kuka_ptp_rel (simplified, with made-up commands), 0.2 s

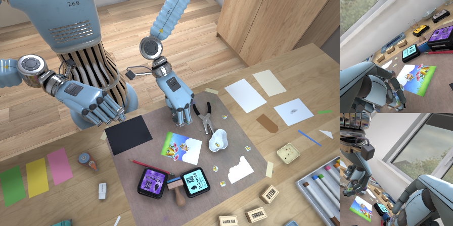R joints 80 64 -81 129 -4 -45 92, 560 29 127, 34 26 -90, 71 56 43, 0, tips 17 71 127, 17 107 127, 7 69 82, -9 63 72, -21 61 63. L joints 110 71 -120 120 34 -59 116, 596 220 43, -3 -2 -100, -96 -26 4, 0, tips 16 -84 125, 26 -93 126, 6 -93 126, -10 -65 58, -22 -63 51. Torso joints 261. Camera 880 26 641, -44 26 -86, 44 90 4

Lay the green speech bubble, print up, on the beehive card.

R: GRIP(0.0)
L: PTP_REL {A1 -0.04, A2 0.16, A3 0.03, A4 -1.81, A5 0.23, A6 2.40, A7 -1.97}
